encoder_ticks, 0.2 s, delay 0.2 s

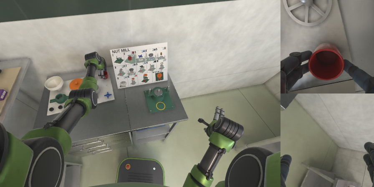R joints 29 -21 141 0 -108 -1, 388 -391 142, 69 -38 -62, 55 -30 78, 126, tips 0 -75 146, 12 74 147, -12 74 147. L joints 12 45 42 13 -49 160, 773 349 50, 0 0 -100, 100 -6 0, 49, tips 0 32 145, 12 -34 147, -12 -32 146. Torso joints 720. Base. Camera 104 5 813, 54 4 -84, 7 -100 0
2382,1813,3649,2049,815,2042,126,0,-75,146,12,74,147,-12,74,147,2185,2564,2530,2196,1485,3865,49,0,32,145,12,-34,147,-12,-32,146,720,0,0,2048

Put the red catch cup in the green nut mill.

2382,1812,3649,2049,815,2042,126,0,-75,146,12,74,147,-12,74,147,2184,2555,2585,2188,1441,3878,34,0,22,143,12,-24,145,-12,-23,145,720,0,0,2048
